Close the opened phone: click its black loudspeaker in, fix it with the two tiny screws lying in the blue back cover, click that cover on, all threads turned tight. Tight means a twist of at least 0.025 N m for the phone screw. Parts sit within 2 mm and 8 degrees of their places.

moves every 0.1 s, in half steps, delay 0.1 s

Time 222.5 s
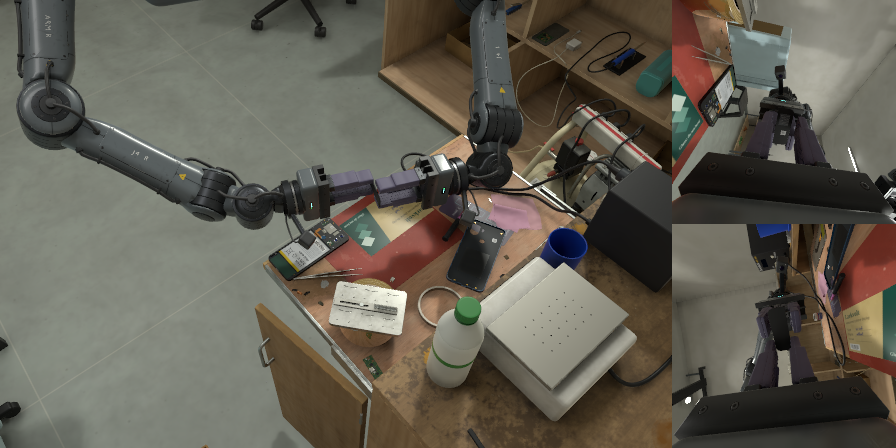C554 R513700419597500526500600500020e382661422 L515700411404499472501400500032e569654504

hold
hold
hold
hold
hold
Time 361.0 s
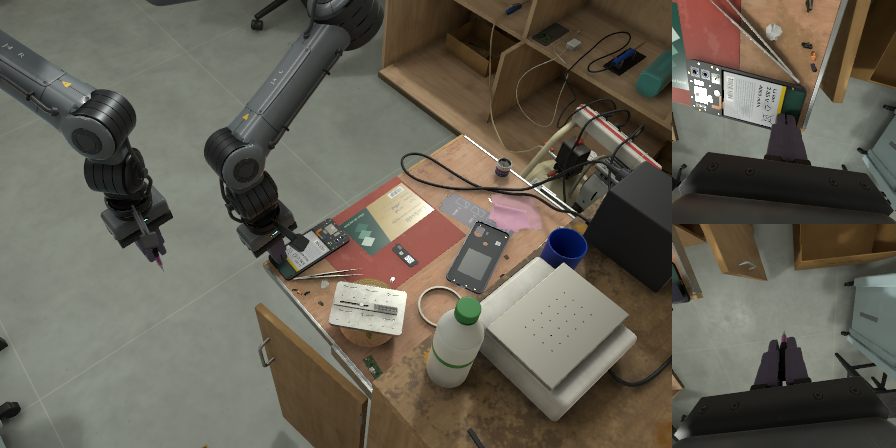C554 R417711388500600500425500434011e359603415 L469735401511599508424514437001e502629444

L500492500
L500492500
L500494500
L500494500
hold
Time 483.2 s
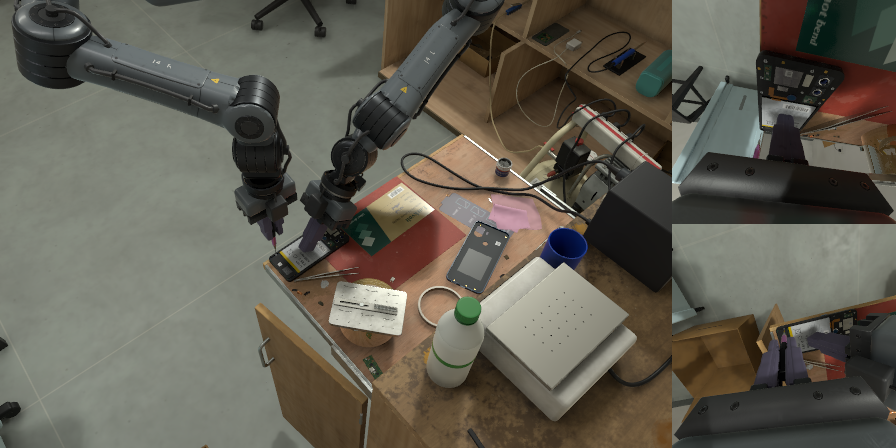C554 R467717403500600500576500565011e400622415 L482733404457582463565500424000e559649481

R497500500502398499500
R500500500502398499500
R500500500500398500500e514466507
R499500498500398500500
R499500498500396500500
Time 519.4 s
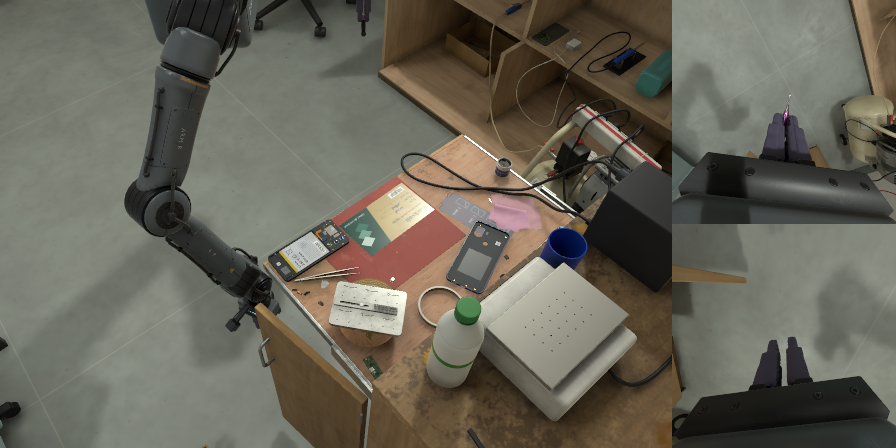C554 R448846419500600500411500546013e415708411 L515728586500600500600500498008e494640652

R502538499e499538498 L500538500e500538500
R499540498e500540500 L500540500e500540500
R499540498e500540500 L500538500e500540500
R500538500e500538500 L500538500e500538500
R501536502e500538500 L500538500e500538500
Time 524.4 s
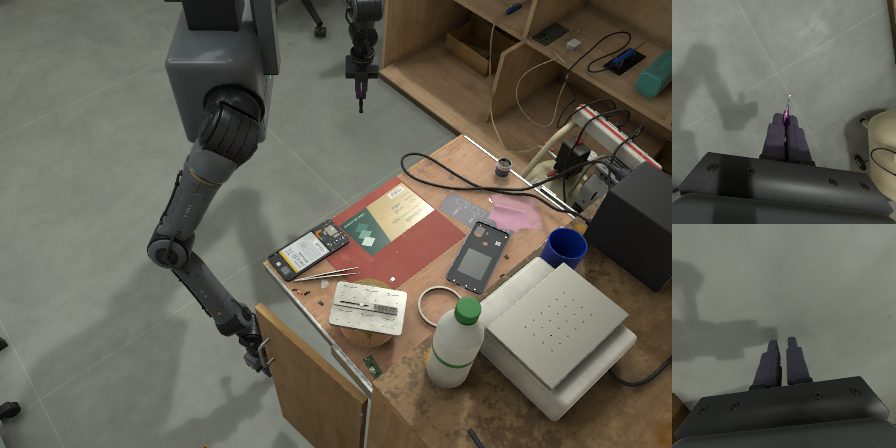C554 R445915415517598487563499578013e398781441 L515793586500600500600500498008e494706652

R487516485479498476500
R494516487483498480500 L503500500
R498516488488498486500
R504516489
R506516492
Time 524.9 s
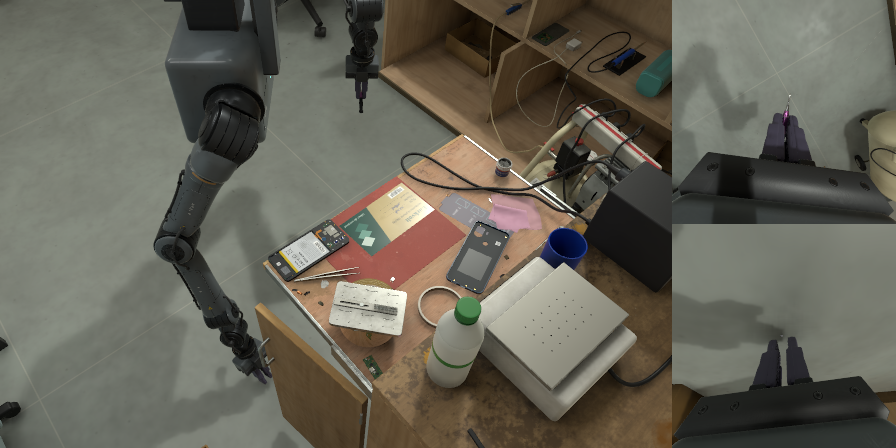C554 R442919412534590473562500578013e400784446 L515793586500600500600500498008e494706652

R505510496
hold
hold
hold
R499500498
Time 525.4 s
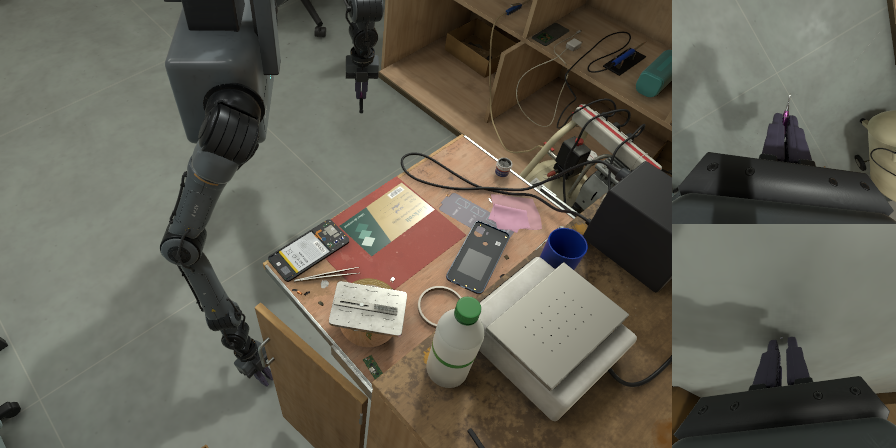C554 R443921411534590473562500579013e403786446 L515793586500600500600500498008e494706652

hold
hold
hold
hold
R502506499
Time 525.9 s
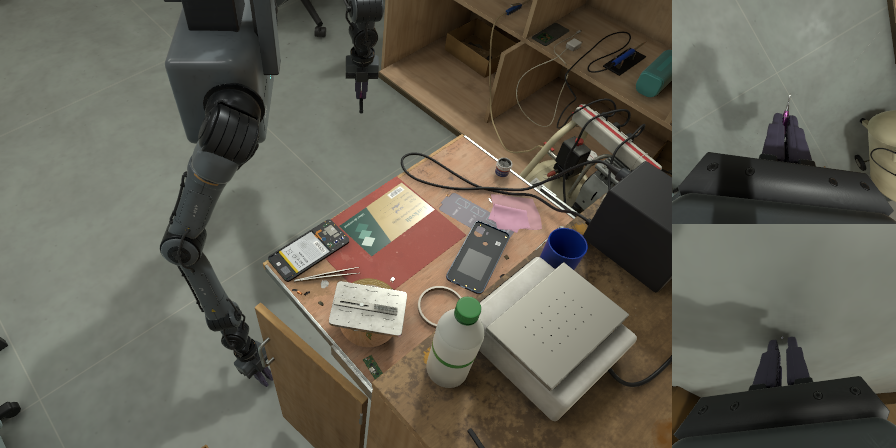C554 R443921411534590473562500579013e403786446 L515793586500600500600500498008e494706652

R503510495
R505508493
R506506495
hold
hold
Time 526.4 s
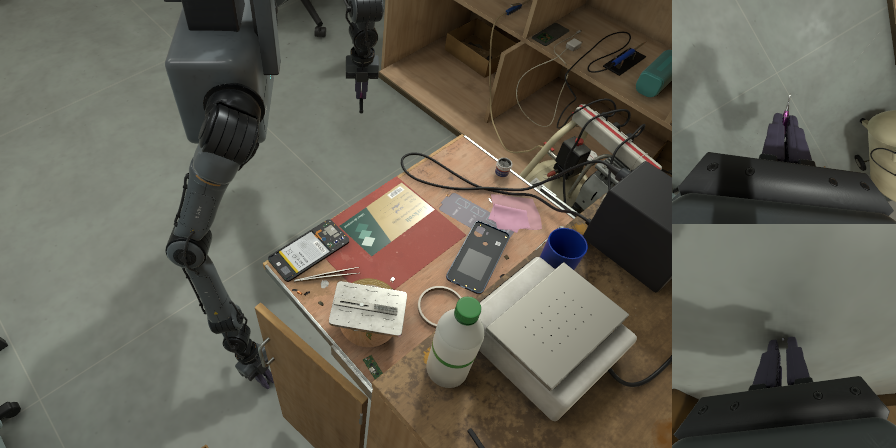C554 R444923409534590473562500579013e407787445 L515793585500600500600500498008e494706652

hold
hold
R500502500
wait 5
R501500502
hold
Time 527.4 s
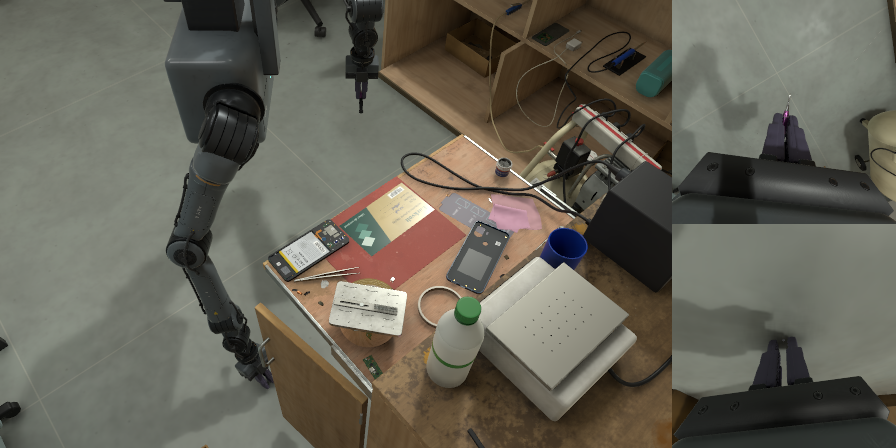C554 R443923409534590473562500579013e407787445 L515793586500600500600500498008e494706652

R501500502
R501500502499500498495
hold
R500500500
hold
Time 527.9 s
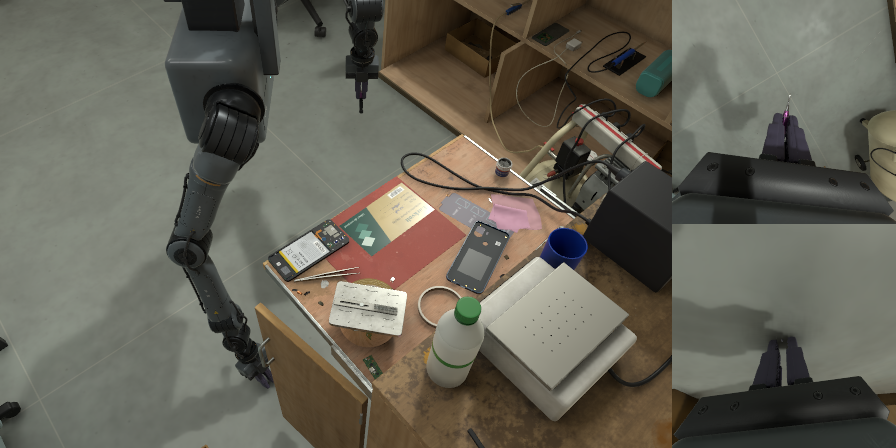C554 R444923410535590473562500579013e407787446 L515793585500600500600500498008e494706652

hold
hold
hold
hold
hold
hold
R502500499
hold
hold
hold
R500502500
hold
R500504500
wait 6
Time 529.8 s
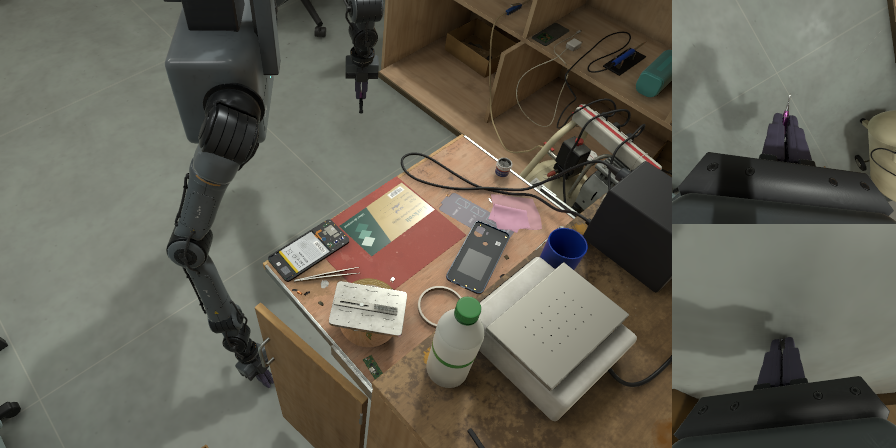C554 R444923410535590473562500579007e407787445 L515793585500600500600500498008e494706652

hold
R498502501
hold
hold
hold
hold
hold
hold
R498500501
R498498501
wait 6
R497502500
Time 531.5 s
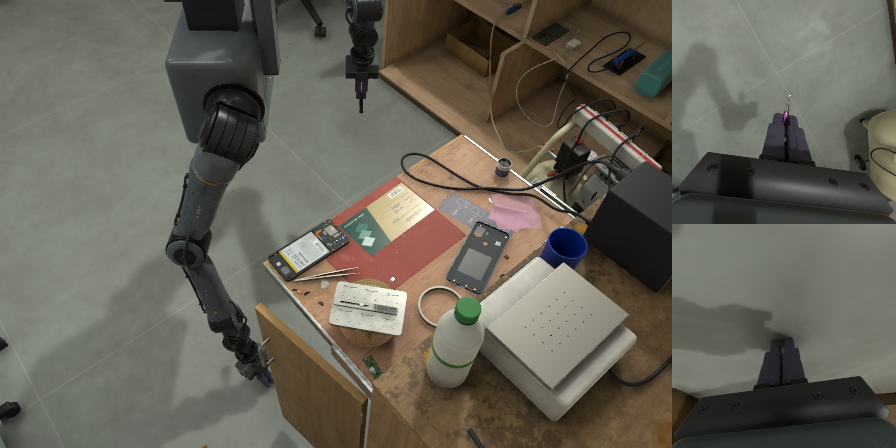C554 R444923410535590473562500579007e407787446 L515793586500600500600500498008e494706652

hold
R500500500
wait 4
R503500500
hold
hold
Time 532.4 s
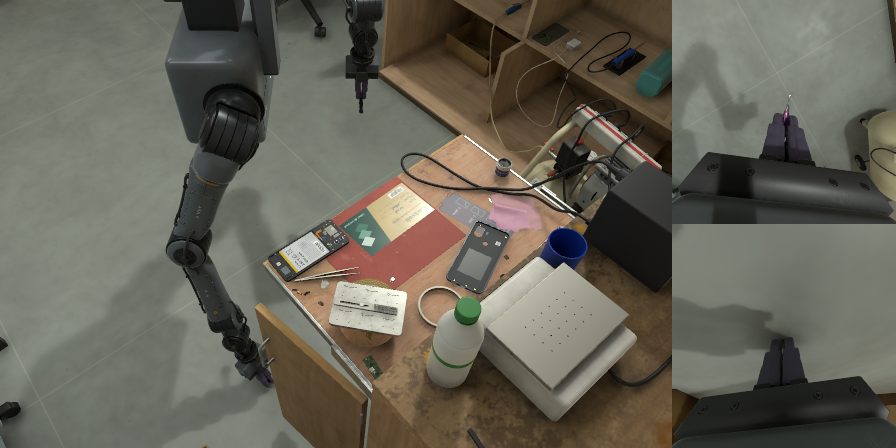C554 R444923410535590473562500579007e407787446 L515793586500600500600500498008e494706652

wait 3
R500500500500500500503
R500500500500500500503
R500500500500500500503
R500500500500500500503
R500500500500500500497
hold
hold
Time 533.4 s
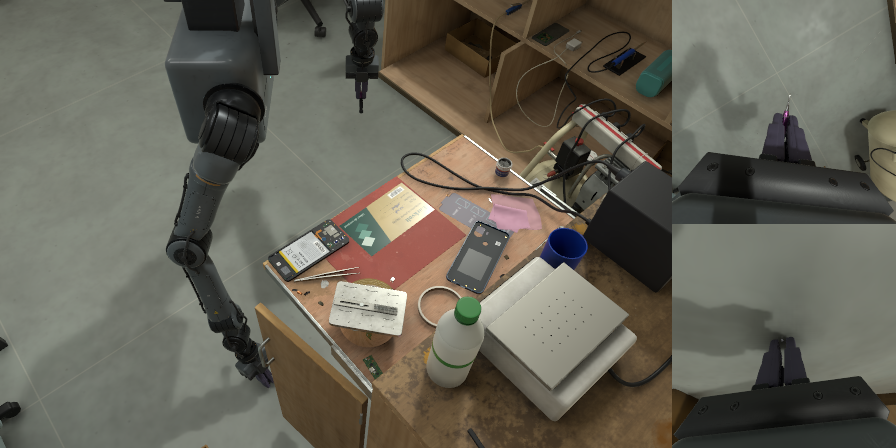C554 R444923410535590473562500579009e407787446 L515793586500600500600500498008e494706652

hold
hold
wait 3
R498496501
R497492503
R496488501
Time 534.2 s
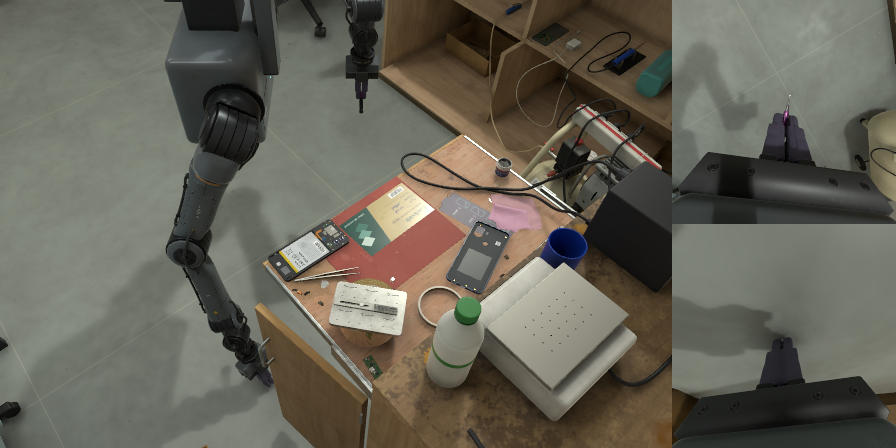C554 R444922410535590473562500579003e406787446 L515793586500600500600500498008e494706652

R497486500
R500490500
hold
hold
hold
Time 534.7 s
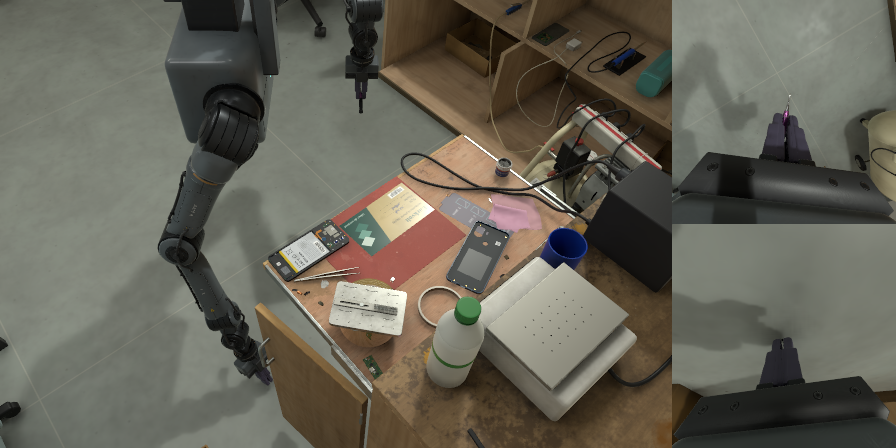C554 R443920410535590473562500579003e402785446 L515793586500600500600500498008e494706652

R500500500
hold
hold
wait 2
R500496500 L500496500
R500490500e497490497 L500490500e500490500
